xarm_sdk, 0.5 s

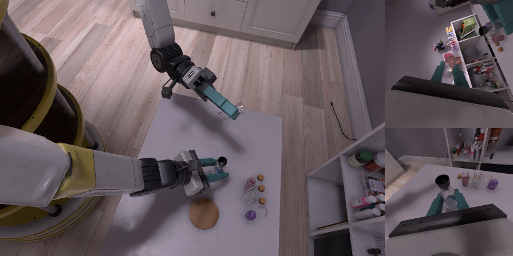R 782 51 63, 69 48 -54, 57 -82 0, 34. L 768 130 248, 83 -56 1, 28 41 -87, 27. Camera 720 -219 698, -7 52 -85, 97 23 6
right.set_servo_cartesian([782.0, 50.9, 62.7, -179.6, -57.1, 34.2])
right.set_gripper_position(263)
left.set_servo_cartesian([768.4, 129.8, 247.9, -89.4, 29.8, -123.6])
left.set_gripper_position(211)

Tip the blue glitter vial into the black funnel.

right.set_servo_cartesian([784.0, 48.3, 34.1, -180.2, -56.6, 32.1])
right.set_gripper_position(246)
left.set_servo_cartesian([767.4, 147.2, 254.4, -98.5, -8.6, -120.0])
left.set_gripper_position(191)
